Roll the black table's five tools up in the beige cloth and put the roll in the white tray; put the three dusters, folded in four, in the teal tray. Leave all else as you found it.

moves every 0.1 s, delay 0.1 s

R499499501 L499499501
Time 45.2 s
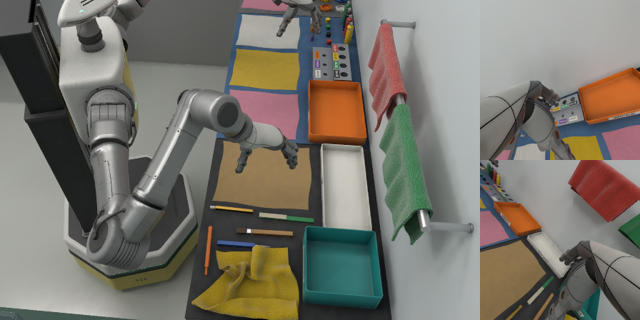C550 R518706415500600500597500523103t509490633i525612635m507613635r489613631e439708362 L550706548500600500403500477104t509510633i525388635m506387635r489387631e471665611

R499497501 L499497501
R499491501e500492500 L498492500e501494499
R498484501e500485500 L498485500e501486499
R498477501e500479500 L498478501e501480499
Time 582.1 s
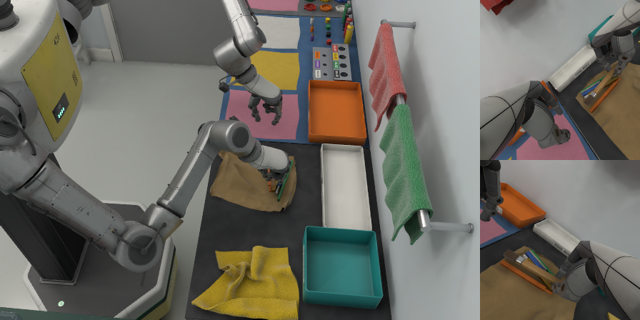C550 R525749436503600507600497498000t517539634i517562635m507549568r489547560e441729371 L523739484502600499404502526019t515474634i517425636m507453580r489457571e472643561

R488503490501504500500t502520492
R488503491501504500500t502520493
R490504492t502520493
R492507494500502500500t502520493
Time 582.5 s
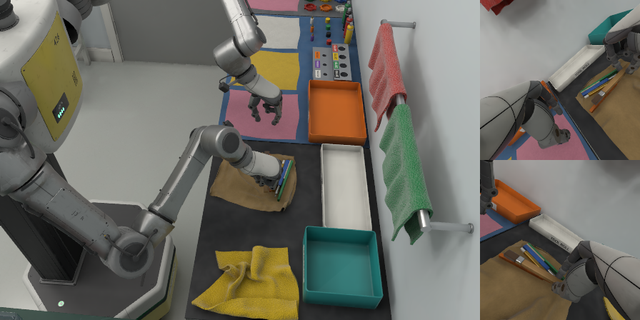C550 R521750432503600508600497492000t517539634i517562635m507549568r489547560e436732369 L523739484502600499404502526019t515474634i517425636m507453580r489457571e472643561

R494508496t502520492
R495508498t502520492
R496506498t502520492
R498504499t502520493
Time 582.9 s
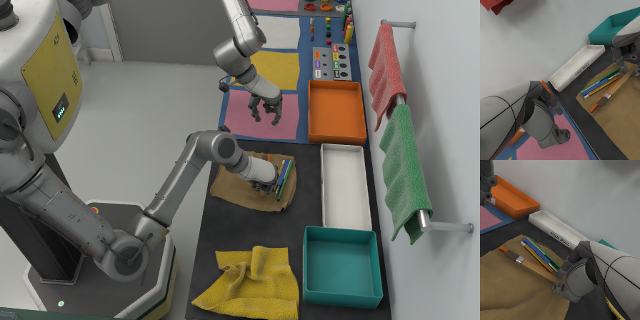C550 R519754431503600508600497491000t517539634i517562635m507549568r489547560e433733368 L523739484502600499404502526019t515474634i517425636m507453580r489457571e472643561

R499501499t502520493
Rt502520493
Rt502520492
Rt502520492
Rt502520492
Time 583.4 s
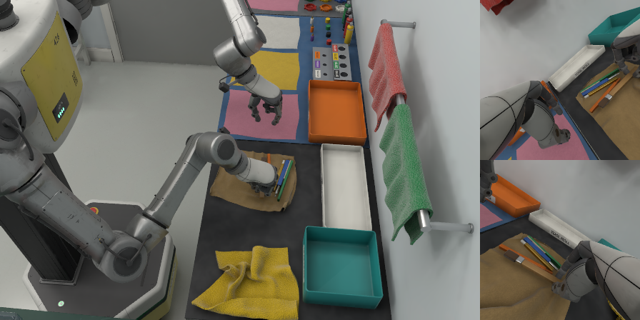C550 R519754431503600508600497491000t517539634i517562635m507549568r489547560e433733368 L523739484502600499404502526019t514474634i517425636m507453580r489457571e472643561

R499500500t502520493
R498500500t502520493
R498501500t502520493e501498498
R497502500t502520492
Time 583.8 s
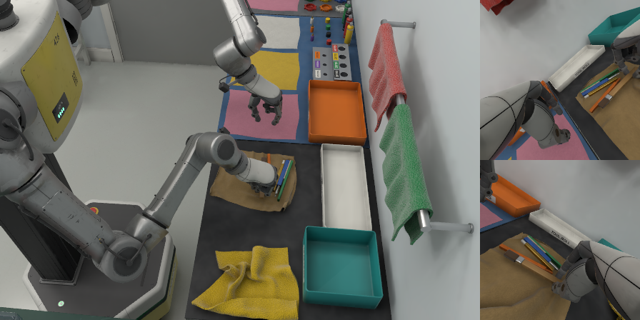C550 R518755431503600508600497491000t517539634i517562635m507549568r489547560e433733368 L523739484502600499404502526019t515474634i517425636m507453580r489457571e472643561

R497504499t502520492
R497505500t502520492
R497504500t502520493
R497503500t502519493
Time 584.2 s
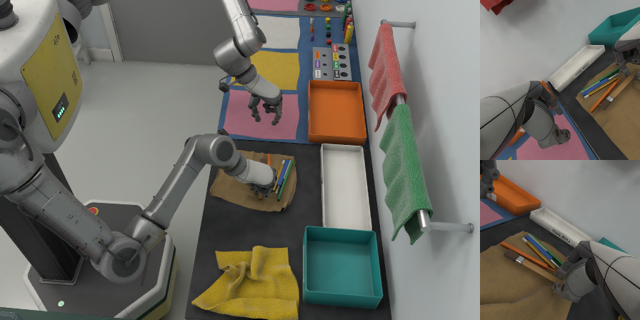C550 R518756431503600508600497491000t517539634i517562635m507549568r489547560e432734368 L523739484502600499404502526019t515474634i517425636m507453580r489457571e472643561

R498503499t502519493
R499502499t502520493
R499501500t502520493
R499501500t502520493
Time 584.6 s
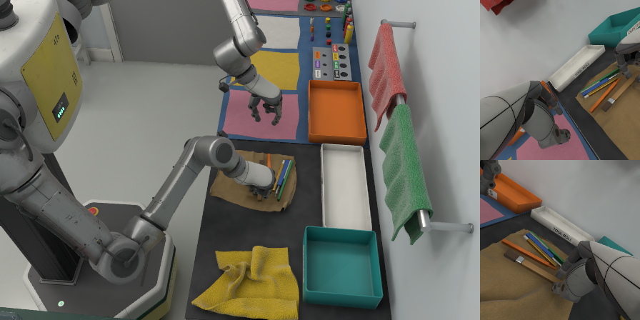C550 R517758431503600508600497491000t517539634i517562635m507549568r489547560e431734367 L523739484502600499404502526019t515474634i517425636m507453580r489457571e472643561

Rt502520492
Rt502520492
Rt502520492
Rt502520492
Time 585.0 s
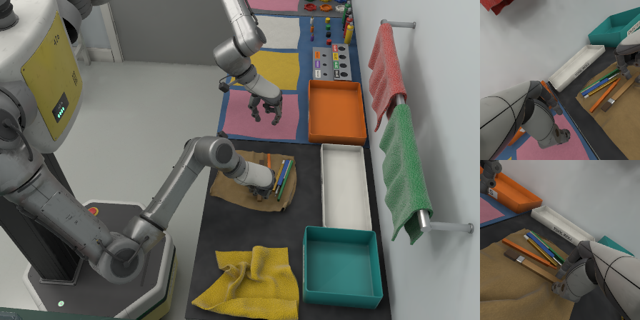C550 R517758431503600508600497491000t517539634i517562635m507549568r489547560e431734368 L523739484502600499404502526019t514474634i517425636m507453580r489457571e472643561

Rt502520492
Rt501518494i503481493m500500501r500499501
Rt500508497i501491496m500501504r500498505 L499500499
R498498499t499497500i499503499m500499509r500499506 L499501499
Rt499493501i499507500m500499507r500497508 L499501498
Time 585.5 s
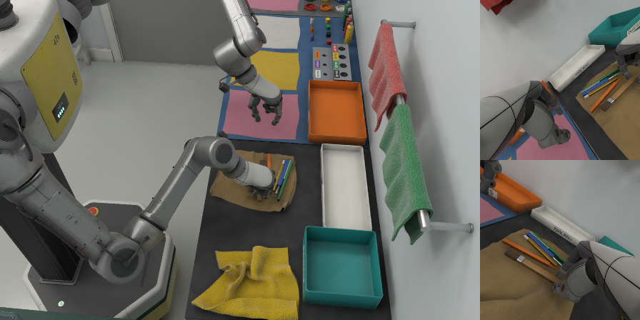C550 R517758431503600508600497491002t517538634i517563635m507549572r489545564e431734367 L523740484502600499404502526019t515474634i517425636m507453580r489457571e472643561

R498499500t499492501i499507501r500498507 L499501498
R498499500i499506501m500500502 L499501499
R498496500i500503500m499500502 L498503498501501501500t500498500i499502500
R498490499t500498500i500502500m499500502 L498505496501503503500
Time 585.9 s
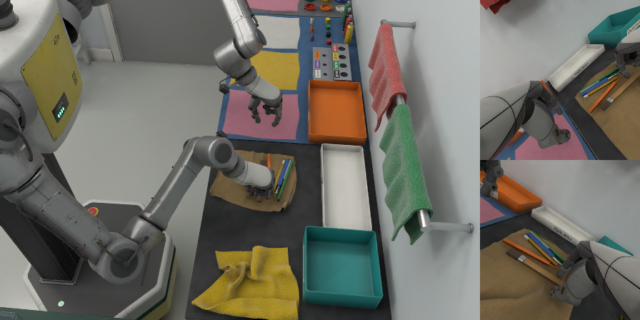C550 R517758431503600508600497491012t515531635i516570636m507548576r489543571e431734368 L523740484502600499404502527019t515474634i517425636m507453580r489457571e473644561

R499485499m500500502 L498507495501504504500
R499484498m500500502 L499508494501504504500
R503486496499502500500t500498500i500502500 L498508493501505504500
R511490491498505501500i500502500m500499502 L497509492502505504500
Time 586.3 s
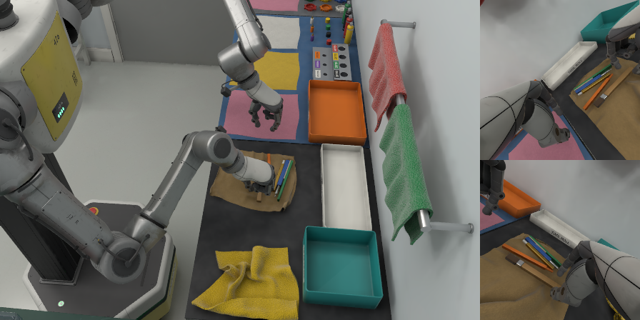C550 R517752430504600508599497490014t515530634i516572636m507548579r489543571e433733368 L522745481495600501406495533016t515472634i516426636m507453580r489457571e475644557

R517493488497507501500 L496511491502505504500
R518493486496508501500t500499500 L496512490501505504500
R518493485496508501500e517489503 L495512490501504503500
R518493486496508500500 L495511490501504503500
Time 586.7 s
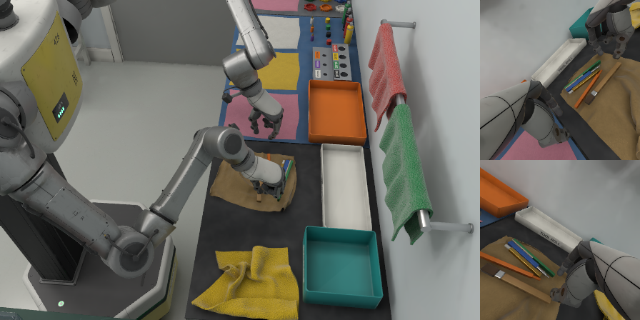C550 R524750426502600503598498481015t515528634i517573636m507547581r489543571e437731370 L521749478490599504408489539016t515472634i516426636m507453580r489457571e477646554

R517496488497506500500 L496510492501504503500
R513501491498503500500 L498510495
R511504493 L499510498
R510506494 L498510499
